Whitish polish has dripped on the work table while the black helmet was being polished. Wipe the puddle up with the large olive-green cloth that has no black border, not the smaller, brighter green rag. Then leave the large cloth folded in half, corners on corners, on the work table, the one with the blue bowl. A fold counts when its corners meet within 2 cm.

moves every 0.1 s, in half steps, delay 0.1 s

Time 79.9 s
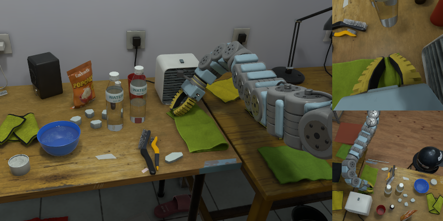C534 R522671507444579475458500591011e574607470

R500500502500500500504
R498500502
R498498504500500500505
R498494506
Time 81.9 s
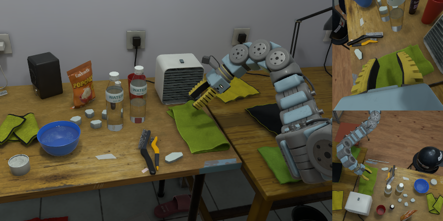C534 R537647491435575489483500599049e605615450

hold
hold
R496502502500504500500
R492506506500510500492
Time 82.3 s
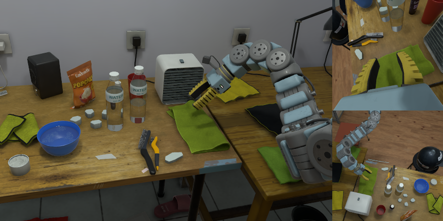C534 R537647491434574489484500599049e606615450

R486510509500518500500
R481516511500524500484
R473520515502530500500
R469522520502536500489
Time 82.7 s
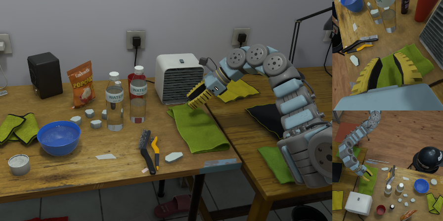C534 R534650493433575499499501600033e605617448

R471524520500538500500
R471524520500538500489
R471524520502538500500
R471526520502538502494
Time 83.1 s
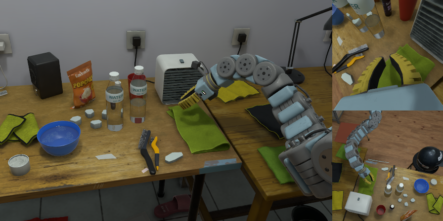C534 R527655498436575517526501596014e603620443

R471524522502538502500
R473524519502536500497
R481518513502526500500
R488510509502518500500
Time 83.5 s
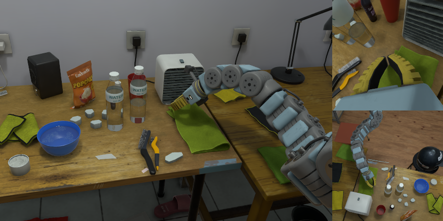C534 R521660502442575533550501586004e597621439

R492508508500514500500
R492512506500512500500
R492518504500512498500
R494514506500512498495
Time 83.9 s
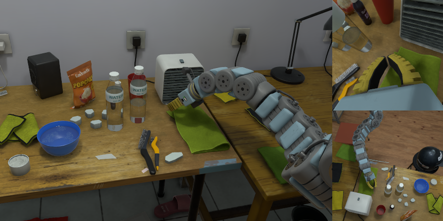C534 R519663504446575539559501581004e594622438

R492508508502512500500
R493506510502516500500
R491508511500518500500e427624486
R491508511502520500500e403650475
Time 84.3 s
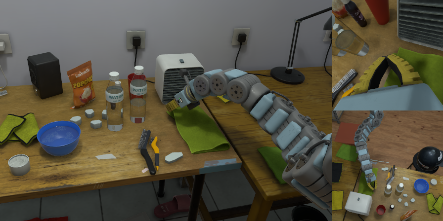C534 R518666505450576542565501576000e590622437

R489464519508524506500e399616475
R490432533508528508500e395570475
hold
hold
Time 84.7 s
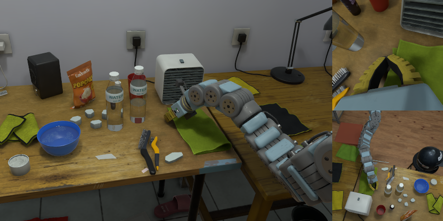C534 R516675503454578542567500574000e584639434

hold
R507476518
hold
hold
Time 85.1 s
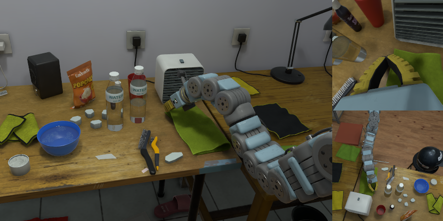C534 R516667507455575549573500568000e575642433

R496500504
R494506506e486504499
R493510510e480506499
R491512515e480504503
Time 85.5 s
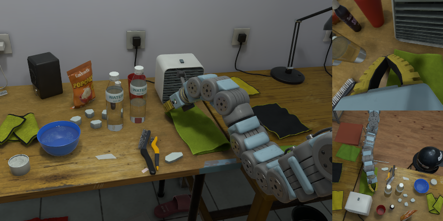C534 R515667508454575549573500568000e574642433

R491514518e482500505
R491512516e482500505
R491510511e484502501
R494508506e488502499
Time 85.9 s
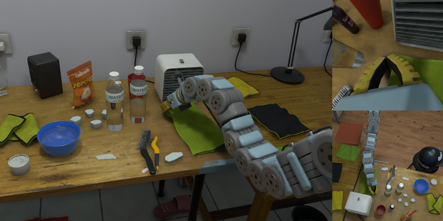C534 R513670512454575549573500568000e569642434

hold
R500502502
hold
hold
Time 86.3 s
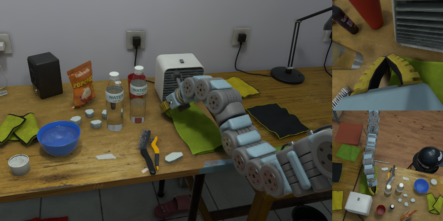C534 R512671513455575549573500568000e568642434

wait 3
R500506500
R500510500
R500510500e492506492
R500508500e487506491
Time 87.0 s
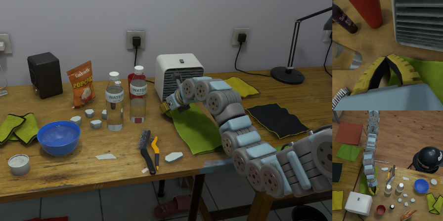C534 R512672513455575549573500568000e568643434

R500508500
R502510500
R500508500
R500508498
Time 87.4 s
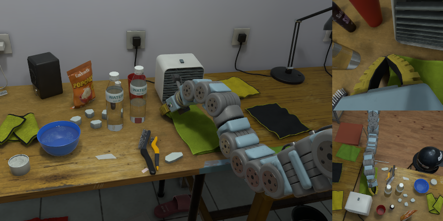C534 R512674513454574549573500568000e566644433

R500510498
R500500500
R502500498
hold
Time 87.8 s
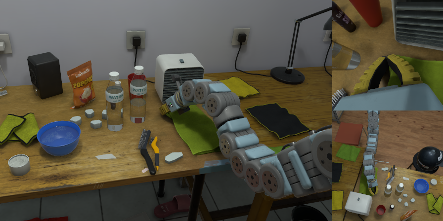C534 R512674513455574549573500568000e566644432

hold
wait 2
R500502502
R498502504
R499502510
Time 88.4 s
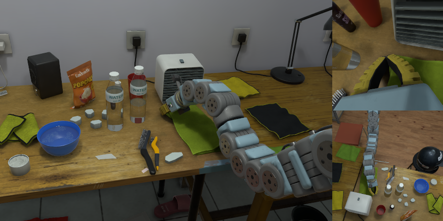C534 R512674513455575549573500568000e566644433

R499502514
R499500518
R497500518
R497502518
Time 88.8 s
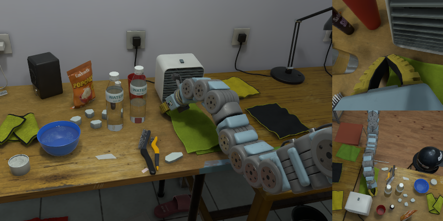C534 R512674516455575549573500568000e566643435

R497500516
R499500512
R500500508
R500500504
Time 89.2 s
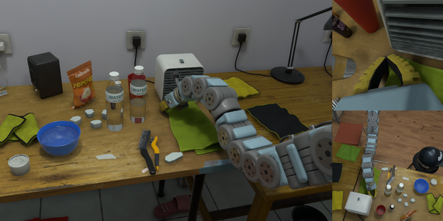C534 R511674519455575548573500568000e565641438

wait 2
R500498500
R500488500e500488500
R500472502e500472500
R500458502e500460500
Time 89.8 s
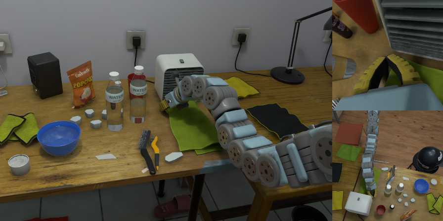C534 R511673519455575549573500568000e565640438

R500450500e500456500
R500452498e500456502
R498458500e500458500
R500460500e500458500
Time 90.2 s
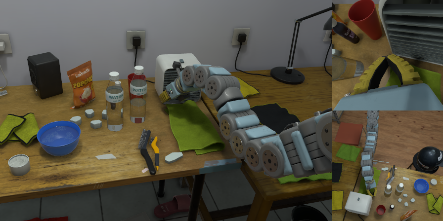C534 R511663519454574549573500568000e565630438

R500460500e500458500
R500458500e500458500
R500460500e500460500
R500462500e500462500
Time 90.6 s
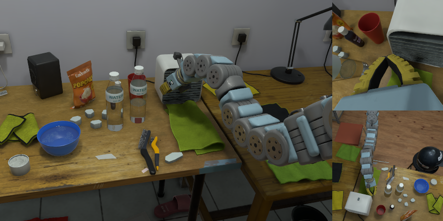C534 R511653519454575549573500568000e565621438

R500464500e500462500
R500462500e500460500
R500466500e502462498
R500476500e502470498
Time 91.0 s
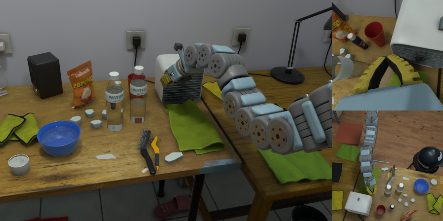C534 R511645519454575549573500568000e565612438

Re500486498
hold
hold
hold
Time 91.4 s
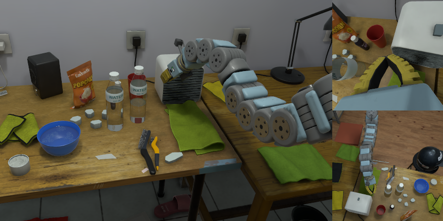C534 R511642519455575549573500568000e565608438

hold
R503502490
R505504478
R508510458
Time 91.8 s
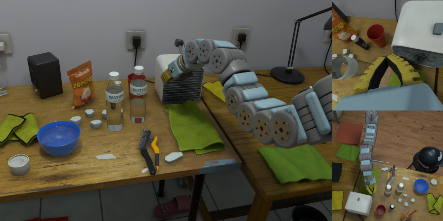C534 R512642518455575549573500568000e565609437

R511516441
R514524423e494538422
R514526415e475536403
R510528415500502500500e465528398
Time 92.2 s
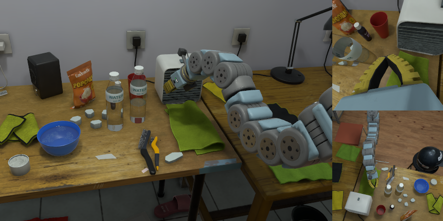C534 R515646504454574549573500568000e566616425

R508534417e469524401
R498538422500504500500e471520405
R490544426e471518411
R487540437500504500500e474512423
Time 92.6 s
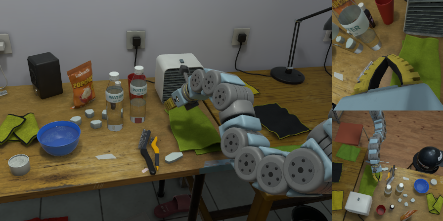C534 R515653486455574550575500566000e559622403

R487534449500506500500e472504433
R490524462e480500453
R491514478500502498500
R498508492
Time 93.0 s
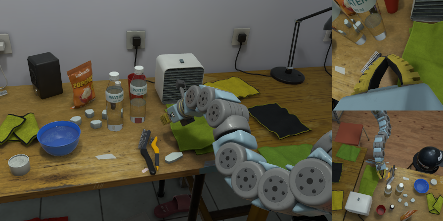C534 R513659476457574551577500564000e554623389

hold
hold
hold
R504504496
R510508491
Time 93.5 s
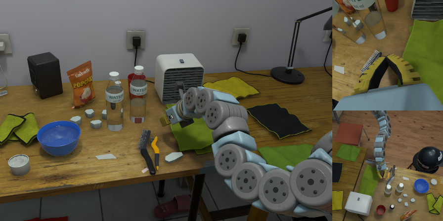C534 R513660475457574552577500564000e554623387

R517514485
R521520481
R525526477
R525530477
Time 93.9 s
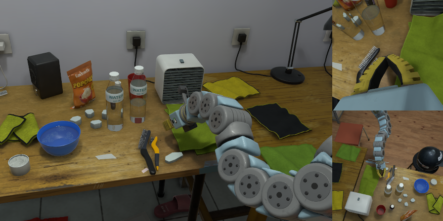C534 R516663472457574551577500564000e556625384

R521530481
R515526485
R508516494
R504508498
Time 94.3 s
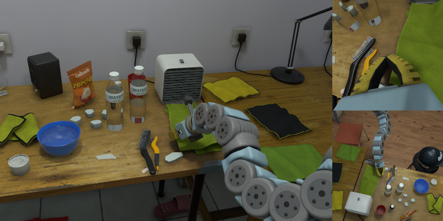C534 R521669468457575551577500564000e560628379

R500504500
hold
hold
hold
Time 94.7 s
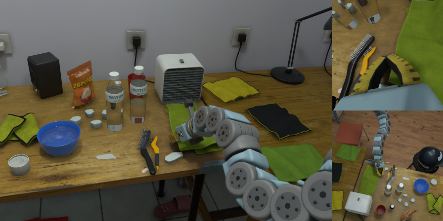C534 R521671468457574552577500564000e560629378

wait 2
R500502500
R500506500
R500510500
R500512500
R500510500
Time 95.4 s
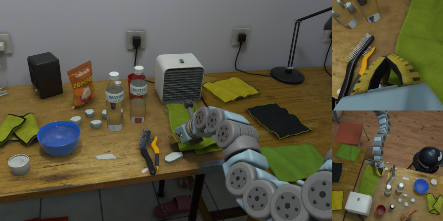C534 R521672468457574552577500564000e560629378

R500510500
R500508500
R502506500
R502506500
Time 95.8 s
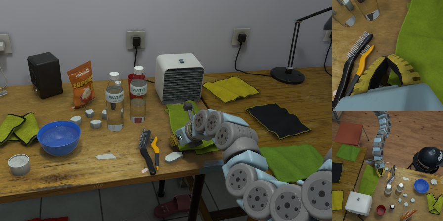C534 R521674468457574551577500564000e560630378

R500500500
hold
hold
hold
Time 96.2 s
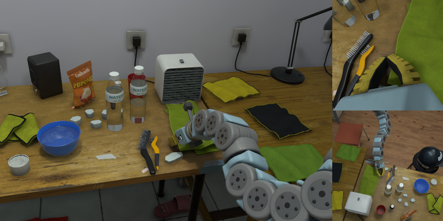C534 R521674468458574552577500564000e560630378

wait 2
R504500500
R506500498
R510502495
R512502493
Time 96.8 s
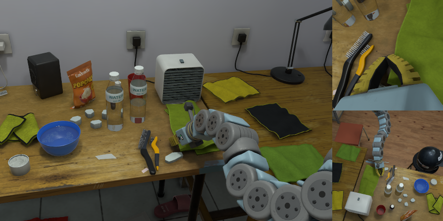C534 R522674468458574552577500564000e561630378

R515502489
R517502487
R519502487
R517502489
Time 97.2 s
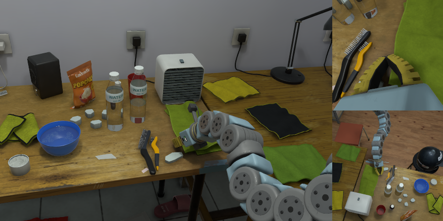C534 R525674466457574552577500564000e563630376

R516502491
R514500493
R512500495
R508500498
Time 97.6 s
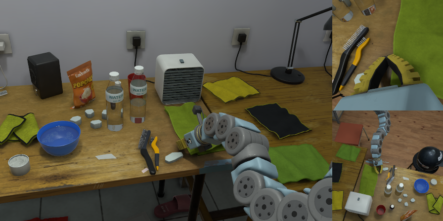C534 R528674463457574551577500564000e565631374

hold
hold
hold
R502500502
R504500502
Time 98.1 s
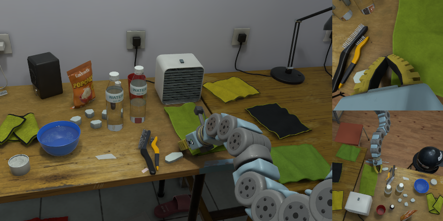C534 R529674463457575551577500564000e565631373

R506500504
R506500504
R504500504
R504500502
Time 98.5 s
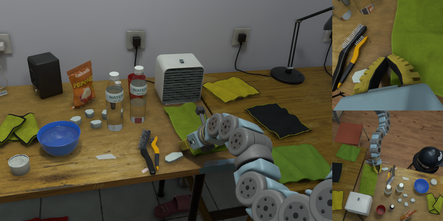C534 R530674463457575551577500564000e566631373

hold
hold
hold
R500496502
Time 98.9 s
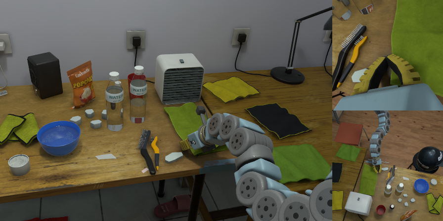C534 R531674463457575551577500564000e566631373

R500490502
R498482502
R494476502500498502512
R486468499500494500500e501492510
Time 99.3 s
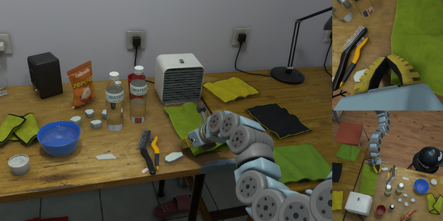C534 R531671463457574551577500564000e565630373

R478464495500488500534
R468462494500482500500
R462462494500478500527
R460468492500476500500
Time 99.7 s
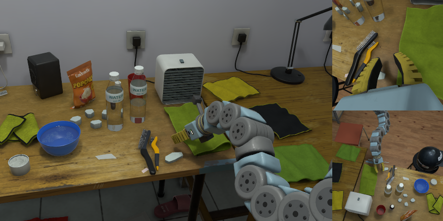C534 R525664462452574547570500572039e565628376

R464474492500478502513
R474484493498482500500
R484488499498488500500
hold
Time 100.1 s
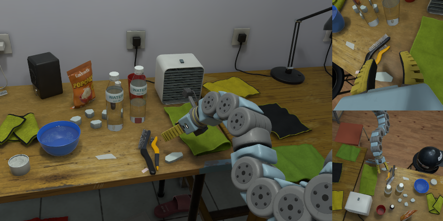C534 R518659461446574539558500581061e563626381

R498498498
hold
hold
R502502498500496500500
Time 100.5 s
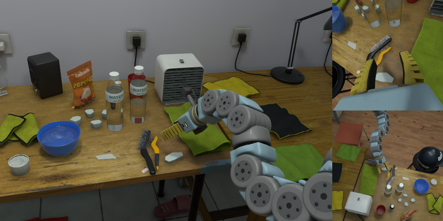C534 R517658461445574538557500582061e563625382

R504504494500490500500
R507508490500484500500
R509508485500476500500
R511510481500470500500
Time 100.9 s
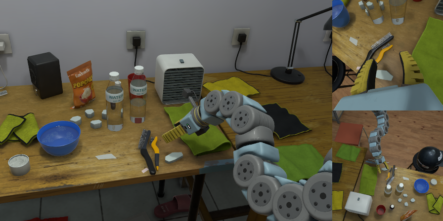C534 R519659459442574533549500587061e565626383

R511512477500466502500e533512524
R513514475500464500500
R517512477500464500500
R513510477498464500500
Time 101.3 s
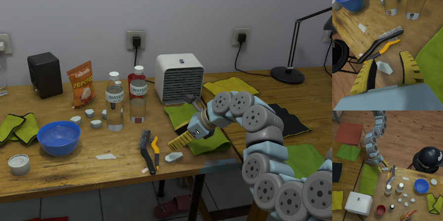C534 R521662454435574517526500597061e571628387

R513512477498464500500
R513516477498466500500
R513520479500472500500e533512526
R509526482500480500500e541518520
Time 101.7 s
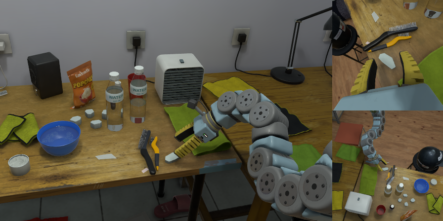C534 R524665449433574500500500600061e576629394

R507530488498486498500e537516516
R504530494e531514510
R502526498500498500500e520512501
R502520496
